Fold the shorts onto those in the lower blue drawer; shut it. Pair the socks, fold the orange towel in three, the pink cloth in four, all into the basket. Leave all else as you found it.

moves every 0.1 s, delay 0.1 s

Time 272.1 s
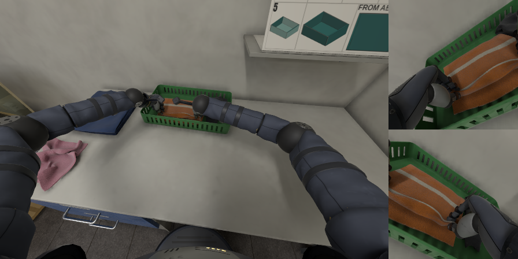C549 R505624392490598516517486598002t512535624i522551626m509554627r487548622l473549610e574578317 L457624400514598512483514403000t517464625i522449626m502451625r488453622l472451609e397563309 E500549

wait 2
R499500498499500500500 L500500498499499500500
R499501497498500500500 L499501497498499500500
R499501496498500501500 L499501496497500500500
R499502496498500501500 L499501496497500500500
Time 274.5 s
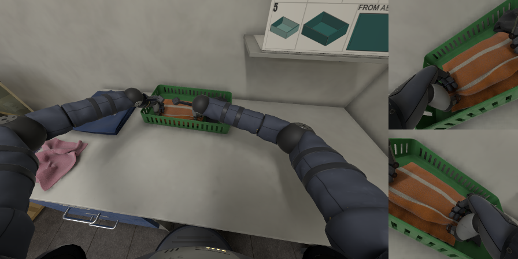C549 R504625389489599511517491598028t515526624i521569625m504568625r488567621l472567610e575579316 L457625397514599506483509402027t515474624i521432625m504432625r488434622l472433609e397563308 E500549

Rr500501500 Lr500498500
Rt500503500i500501500m501500500r500498500l500499500
Rt500507499i500501500m500499500r500497500l500497500
Rt501512498i500497499m500498499
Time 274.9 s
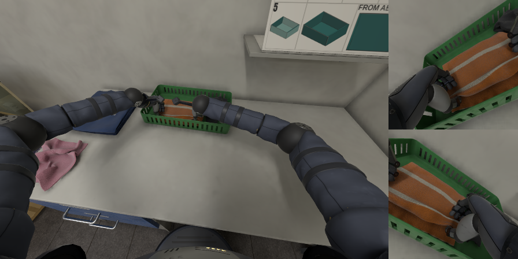C549 R504625389489599511517491598027t515527624i521569625m504568625r488567622l472569609e575579316 L457625397514599506483509402027t515474624i521433625m504432625r488432622l472431609e397563308 E500549

Rt501513497i500494499m500497499
Rt501508498r500499500l500499500
Rt500502500i500499500r500498500l500498500
Rt499497501r500498500l500498500
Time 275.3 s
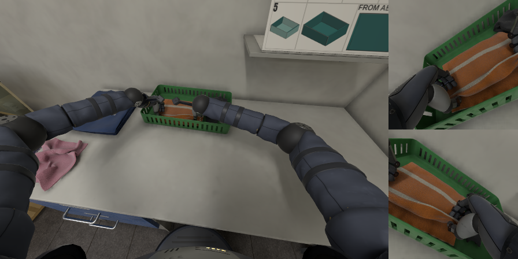C549 R504625389489599511517491598011t516539622i521564624m504565624r488564622l472566609e575579316 L457625397514599506483509402027t515474624i521433625m504433625r488432622l472431609e397563308 E500549

Rt499496502i500502501r500498500l500498500
Rt499496502m500500501
Rt500497501r500499500
Rm500499500r500498500l500499500
Rl500498500
Rt500499500
hold
R500499498498500501500 L499498499499500500500
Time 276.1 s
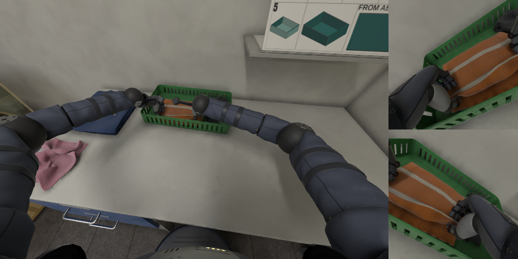C549 R504625389489599511517491598017t515533624i521566625m504565625r488561622l472562609e575579316 L457625397514599506483509402027t515474624i521433625m504433625r488432622l472431609e397562308 E500549

R500496496496500501500 L499495497497500501500
R500491495495500501500t500499500 L499491496496500501500
R499486495495500501500 L500487495495500501500e500489501
R499483495496500500500 L499484494496500501500e498486500
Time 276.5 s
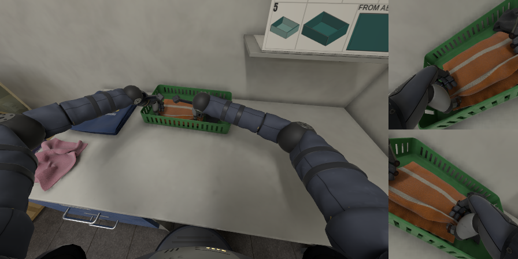C549 R504622387487599504517498598018t515532624i521566625m504565625r488561622l472562609e575577317 L456622395513599501484503401027t515474624i521433625m504433625r488432622l472431609e396560309 E500549

R499482494t500494501i500501501m500503501r500507500l500508500 L500482494497500501500
R499482494 L499482494
R499481495501500500500i500501500e505489502 L499481494501500500500
R499481494502500500500t500498500 L499481493503500500500
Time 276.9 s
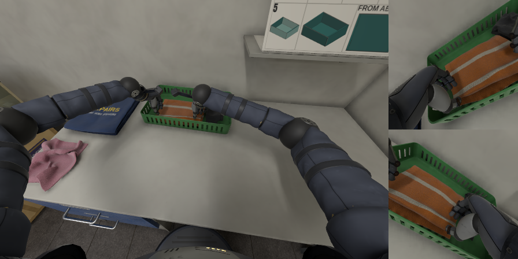C549 R503614385487599503517499599025t515527625i521567626m504567626r488567622l472569609e576573318 L456614393512599499484501401027t515474624i521433625m504433625r488432622l472431609e394555308 E500549

R499481493503500500500 L499481493504500499500
R499482492504500499500 L499481492504500499500
R499482491504500499500 L498482491504500499500
R498482490504500499500 L498483490504500499500
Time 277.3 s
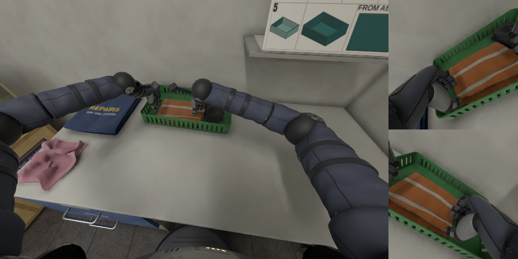C549 R503605381488599509517493598026t515526625i521567625m504567626r488568622l472570609e578570318 L455605389513599506484508402027t515474624i521433625m504433625r488432622l472431609e390553304 E500549

R498483489505500500500 L498484489504500499500
R498485489505500500500 L498484488504500500500
R498487489504500499500 L499486488504500500500
R498489490503500499500 L499489490504501499500
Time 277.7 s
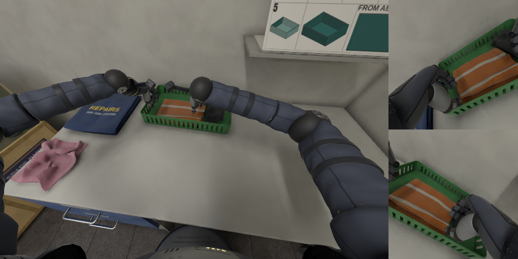C549 R502599377489598516517486598026t515526625i521567625m504567626r488568622l472570609e579568319 L455599385514598511484513402027t515474624i521433625m504433625r488432622l472431609e385551299 E500549

R499492491502500499500 L498492492503501499500e492496492
R499495494502500500500 L499495495e496496495
R500498498501500500500 L500498498501500500500e498499498
Le500500500
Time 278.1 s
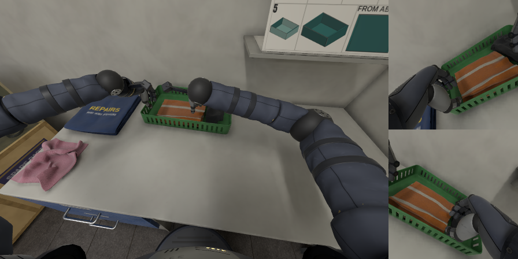C549 R501596374490598519517483597026t515526625i521567625m504567626r488568622l472570609e579568319 L454596382515598515483517403027t515474624i521433625m504433625r488432622l472431609e383550297 E500549

hold
hold
hold
R503499496t500496500i500504500m500504500r500504500l500503500 L494499494499499500500t500505500i500495500m500495500r500494500l500494500
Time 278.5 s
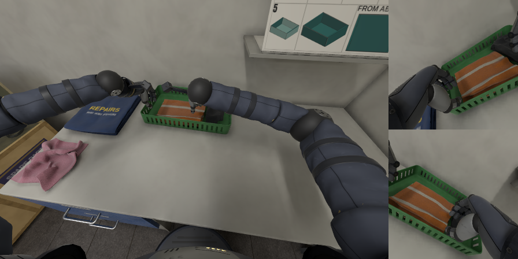C549 R501596374490598519517483597026t515526625i521567625m504567626r488568622l472570609e579568319 L454596382515598515483518403027t515474624i521433625m504433625r488432622l472431609e383550297 E500549

R506499491499499500500t500488500i500512500m500512500r500512500l500512500 L487499489499498501500t500513500i500486500m500486500r500486500l500486500
R509500487499498499500t500488500i500512500m500512500r500512500l500512500 L479499483499497501500t500521500i500479500m500479500r500479500l500480500
R510500484499498499500 L474500479498496501500t500523500i500478500m500478500r500482500l500480497
R512500481498499499500e514497496 L470500476497496501500m500485500r500485499
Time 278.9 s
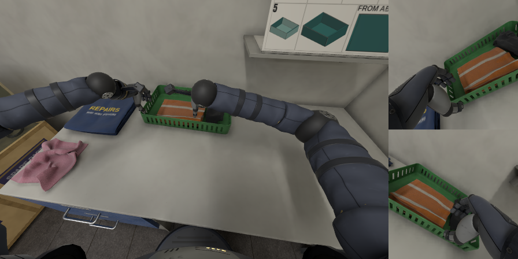C549 R505596369490598518515484598050t515514625i521580625m504580626r488580622l472582609e584568317 L445596376513598514488515402069t515495624i521411625m504411625r488411622l472408608e377550290 E500549

R513499480498498499500 L468499475497496501500i500493500l501495498
R513499481 L467499474498497501500
R513500480498498500500 L467500474498497501500r500499500
R512500480498498499500 L467500474498497502500
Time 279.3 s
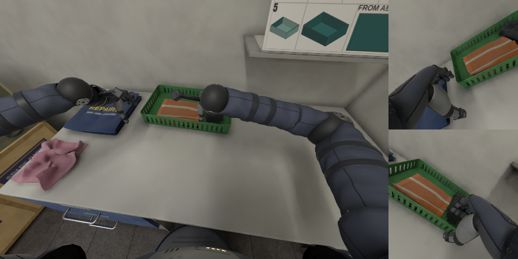C549 R511596360490598515512486598052t515513625i521580625m504580626r488580622l472583609e591567314 L431596364511599511493512401084t515503624i521404625m504404625r488403621l473404606e368550275 E500549

R512500481498498499500 L467500475498498502500
R511501482498498499500 L467500475497498501500
R511501482498498499500 L466501475497498501500
R511501482 L466503475498498501500
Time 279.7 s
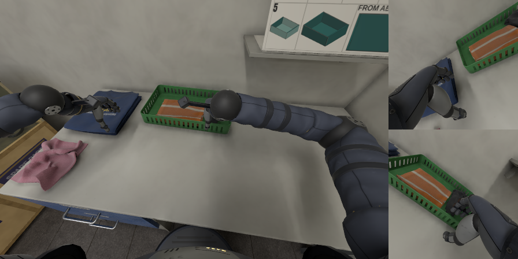C549 R516596350491599512509489599052t515513625i521580625m504580626r488580622l472583609e597568311 L413596352508599508496508400084t515503624i521404625m504404625r488403621l473403606e363550258 E500549

R511503481498499499500e512497494 L467505475498498501500
R510504481498498499500e513499493 L467505475498498501500
R510504483e513502492 L467506475498499501500
R510505483499499499500 L467508476498499501500
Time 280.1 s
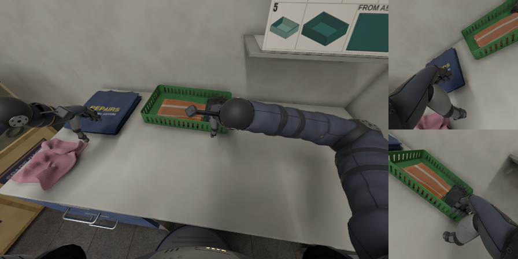C549 R520597343492599510507490599052t515513625i521580625m504580626r488580622l472583609e602568308 L400598342507600506498506400084t515503624i521404625m504404625r488403621l473403606e362551242 E500549

R510505483498498499500 L467508476498499501500e502503467
R509505484498498499500 L469507477e503504470
R508505485 L472507480499499501500
R506504488499499499500 L477506485
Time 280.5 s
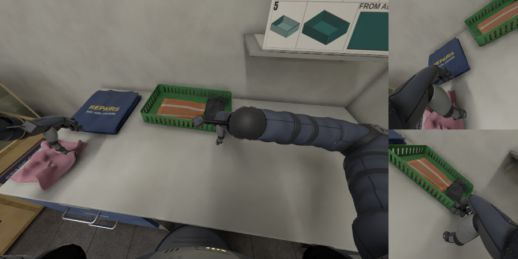C549 R524599336493599508505492600052t515513625i521580625m504580626r488580622l472583609e606568305 L387600332505600504500504400084t515503624i521404625m504404625r488403621l473403606e363551228 E500549

R504503492 L483505489499500500500
R502502496 L492503494499500500500
R501501499 L498501498
hold
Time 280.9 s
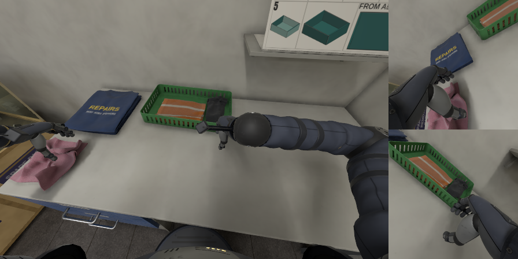C549 R525600333494600507504493600052t515513625i521580625m504580626r488580622l472583609e607569304 L382602329505600503500503400084t515503624i521404625m504404625r488403621l473403606e364550224 E500549

hold
R508500500 L494501496500503501500t500496500i500504500m500504500r500504500l500503501
R517500500499499500500e521495484 L487504492500507501500t500490501i500505501m500502500e501503492
R527500499499498501500e528492474 L481509488500510502500t500497500i500503500m500503500l500501501e504504489
R534501499499498501500e534491466 L478514485500512503500t500491500i500505500m500503500e504503488
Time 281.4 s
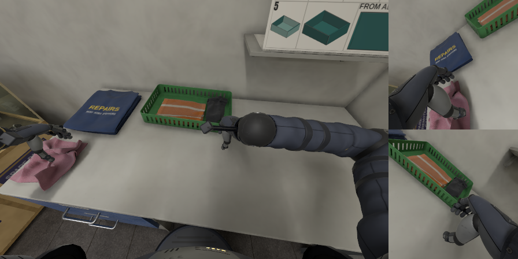C549 R532601333493600506502494600052t515513625i521580625m504580626r488580622l472583609e615568297 L377605326504600503490503401074t515496625i521408626m504407625r488407621l473406607e364552221 E500549

R539503499499498500500 L476522483500512503500t500502500i500500499m500502500l500501500
R539503500499497500500 L476528485500511502500i500499500
R532503499499497500500 L482533488
R524504499500498500500 L489534493500502501500
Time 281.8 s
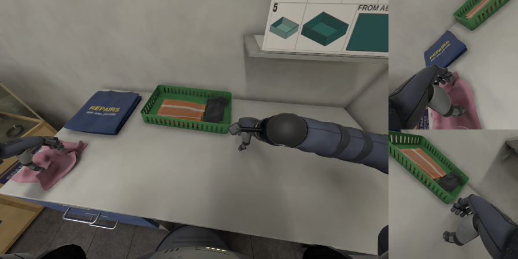C549 R547602333493600505499495600052t515513625i521580625m504580626r488580622l472583609e629564279 L368615320501600502476503403074t515497625i521409625m504409625r488407621l473410609e365553218 E500549

R515503500 L494529497
R508503500500499500500 L497521499
R504502500 L500511499
hold
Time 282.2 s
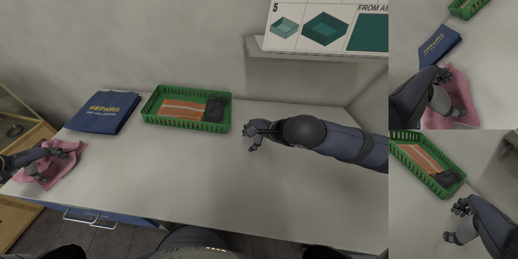C549 R553603333493600505497495600052t515513625i521580625m504580626r488580622l472583609e632563273 L365626318501600502475502403074t515498625i521408625m504409625r488407621l473410609e365553220 E500549

L500500500
hold
hold
L500500500
L500501500
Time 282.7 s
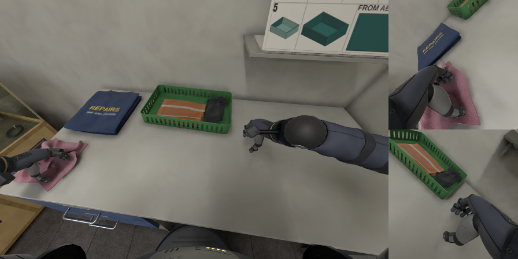C549 R553603333493600505497495600052t515513625i521580625m504580626r488580622l472583609e632563273 L365627318501600502476503403074t515498625i521408625m504409625r488407621l473410609e365553220 E500549

L500502500
L500502500
L500502500
L500503500
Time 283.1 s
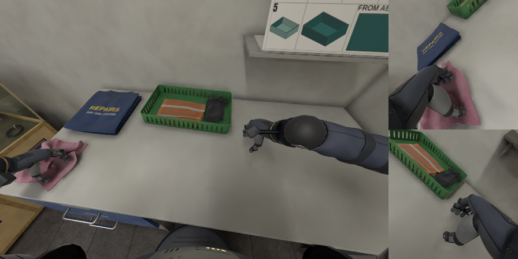C549 R553603333493600505497495600052t515513625i521580625m504580626r488580622l472583609e632563273 L365628318501600502476503403074t515498625i521408625m504409625r488407621l473410609e365553220 E500549

hold
L500502500
L500502500
L500502500
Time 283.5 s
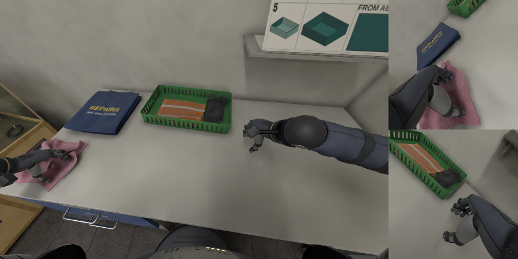C549 R553603333493600505497495600052t515513625i521580625m504580626r488580622l472583609e632563273 L365629318501600502476502403075t515498625i521408625m504409625r488407621l473410609e364553221 E500549

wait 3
L500501500
Lt500501499
L500501500
L500501500
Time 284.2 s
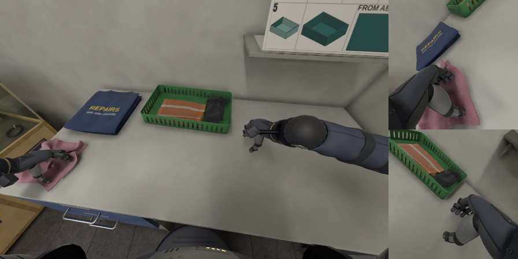C549 R553603333493600505497495600052t515513625i521580625m504580626r488580622l472583609e632563273 L365629318501600502476502403075t515499624i521408625m504409625r488407621l473410609e364553221 E500549

hold
L500501500
hold
Lt499499501
hold
L504501500
L509501499
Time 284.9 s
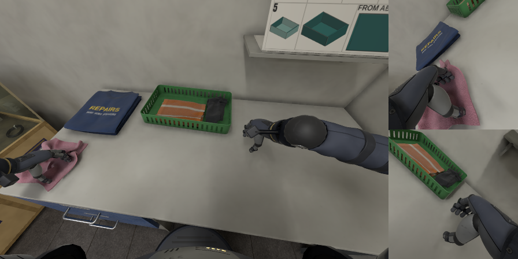C549 R553603333493600505497495600052t515513625i521580625m504580626r488580622l472583609e632563273 L366629319501600502476502403075t514498625i521408625m504409625r488407621l473410609e364553221 E500549

L516501499
L523501500
L527501500t502499500
L530502500
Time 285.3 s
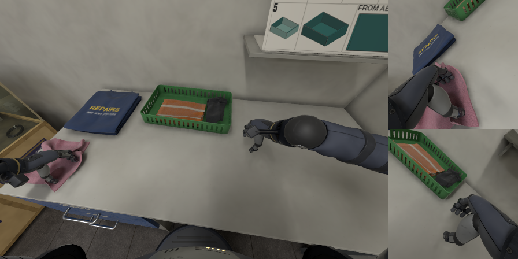C549 R553603333493600505497495600052t515513625i521580625m504580626r488580622l472583609e632563273 L376630318500600502476502403075t513498624i521408625m504409625r488407621l473410609e364551221 E500549

L532502500t503499500
L533501500
L532501500
L532502501t503499500m500499500
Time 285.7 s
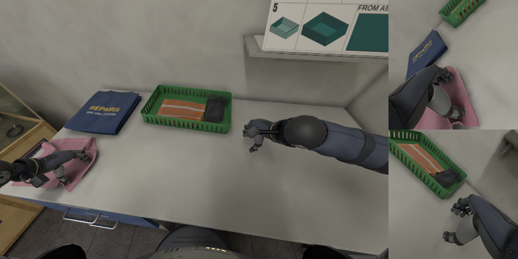C549 R553603333493600505497495600052t515513625i521580625m504580626r488580622l472583609e632563273 L390630318500600502476502403075t514499624i521408625m504409625r488407621l473410609e364550223 E500549

L532502501t503499500
L533502500
L533502500
L532502501t503498501
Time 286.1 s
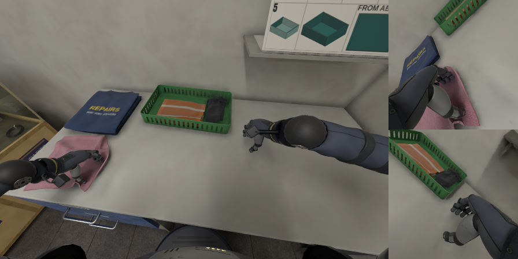C548 R553603333493600505497495600052t515513625i521580625m504580626r488580622l472583609e632563273 L404630318500600502475502403076t515499624i521408625m504408625r488407621l473410609e363551228 E500549

L532502501
L532502501
L532502501
L532502502
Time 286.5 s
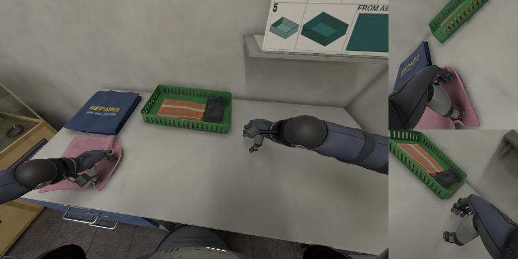C548 R553603333493600505497495600052t515513625i521580625m504580626r488580622l472583609e632563273 L418630319500600502475502403076t514499624i521408625m504408625r488407621l473410609e362552237 E500549

L532502502t504497500
L532502502
L532501502m501500500
L532501502
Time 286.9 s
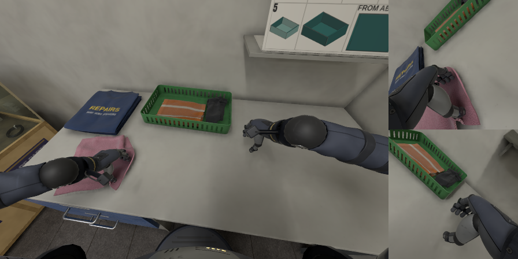C549 R553603333493600505497495600052t515513625i521580625m504580626r488580622l472583609e632563273 L431630319500600502476502403075t516498624i521408625m504408625r488407621l473410609e362554251 E500549

L532502502
L532501502
L532501502t502499501
L532502502t501499501
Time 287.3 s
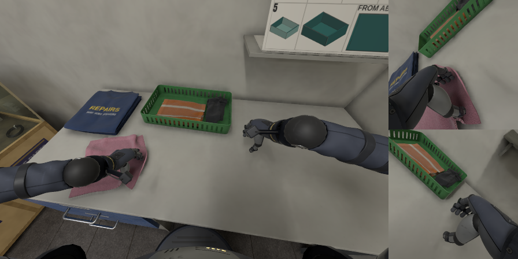C549 R553603333493600505497495600052t515513625i521580625m504580626r488580622l472583609e632563273 L444630320500600502475502403075t516498624i521408625m505408625r488407621l473410609e366556268 E500549

L532502501m499500500
L532502501
L532502501t501499500r500503500l499499500
L532502501t501495500i500503500m500502500r500506500l499502500
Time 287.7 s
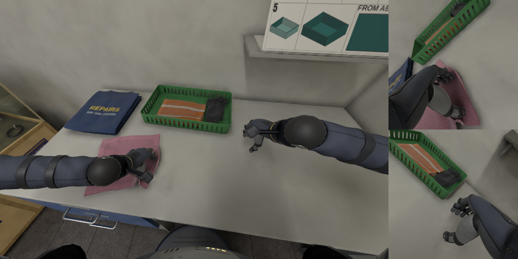C549 R553603333493600505497495600052t515513625i521580625m504580626r488580622l472583609e632563273 L460630320500600502475502403075t514499625i521408625m504408625r488409621l473410609e374560285 E500549

L532502501t501491500i500505500m500503500
L533502501t501489500i500506500m500504500r500504500l500502500
L533502501t501493500m500503500r500504500l500502500
L532502500i500504500m500504500r500506500l500504500
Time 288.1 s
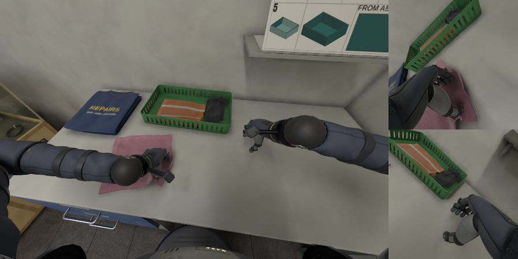C549 R553603333493600505497495600052t515513625i521580625m504580626r488580622l472583609e632563273 L472630320500600502475502403062t513490624i521414625m504412625r488414621l473413609e386566299 E500549

L531502500i500503500m500504500r500506500l500506500
L529502500i500503500r500505500
L525502500m501502500l500503500
L519502500m501502500r500503500l500502500
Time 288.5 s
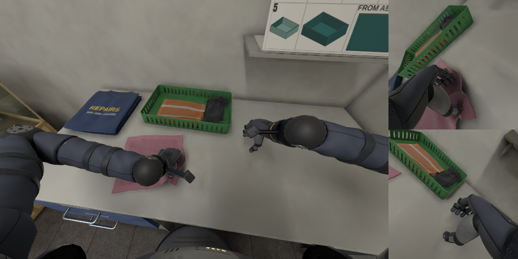C549 R553603333493600505497495600052t515513625i521580625m504580626r488580622l472583609e632563273 L486630320500600502475502403057t513489624i521418625m504417625r488421621l473419609e399571308 E500549

L512502500i500501500l500502500
Ll500502500
Lm500501500r500501500
hold
